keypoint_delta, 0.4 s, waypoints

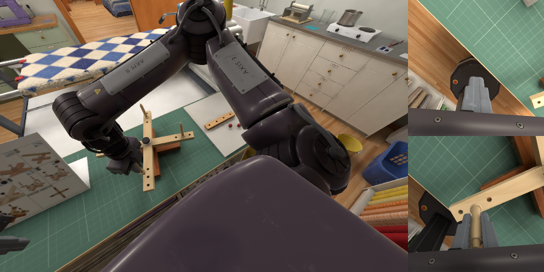R -241 472 199, 0 100 0, 9 0 100, 13. L -418 394 -18, 0 100 0, 27 0 96, 0. Base. Head -44 54. Camera 657, 0 81 59, 100 0 0

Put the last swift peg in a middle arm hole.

R504508498502499513500499487 L500500500500500500500500500
